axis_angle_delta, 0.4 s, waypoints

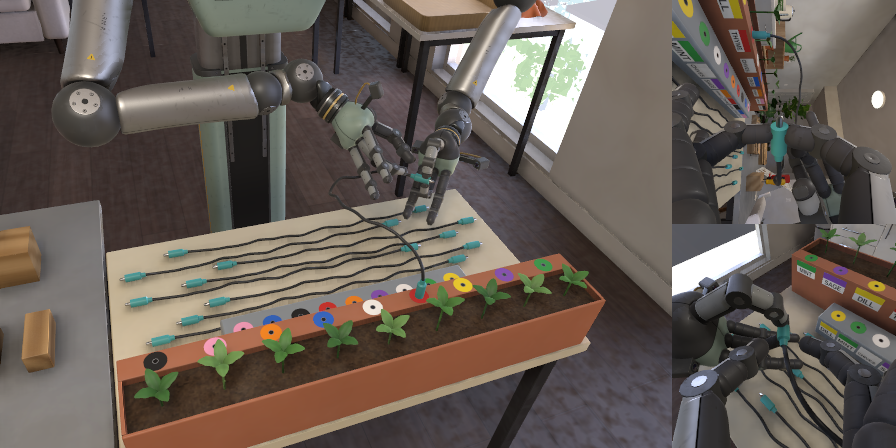R 463 164 184, 63 63 -45, 71 -70 2, 27, tips 0 -23 145, 23 103 129, 0 21 147, -23 100 132. L 502 192 165, 72 -70 4, -7 -2 100, 7, tips 0 9 127, 23 -78 145, 0 -15 129, -23 -78 145. Base. Camera 1162 -278 711, -70 32 -64, 36 93 7

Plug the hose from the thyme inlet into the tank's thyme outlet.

right position: 2.0 1.8 -1.8; rotation: -0.56 0.62 -0.55 2.6; gripper: 2.7; thumb: 0.0 0.0 -0.1; index: 0.0 0.0 0.1; middle: 0.0 0.1 -0.1; ring: 0.0 0.3 -0.3
left position: 0.0 0.0 0.0; gripper: 0.0; thumb: 0.0 -1.5 -1.0; index: 0.0 0.0 0.0; middle: 0.0 2.5 -1.7; ring: 0.0 0.0 0.0
base: 0.0 0.0 0.0
